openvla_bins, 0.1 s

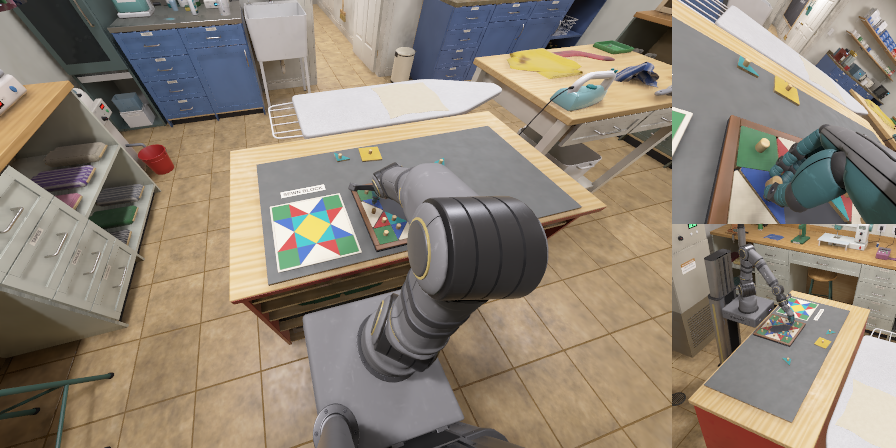R 122 -80 711, -9 53 84, 32 -78 53, 8, tips 12 28 105, 18 48 106, 3 48 105. Base. Head -14 54. Camera 574, 0 -58 -81

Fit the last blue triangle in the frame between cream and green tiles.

128 128 128 128 128 128 31 128 127 128 128 129 128 128 130 128 128 128 128 128 128
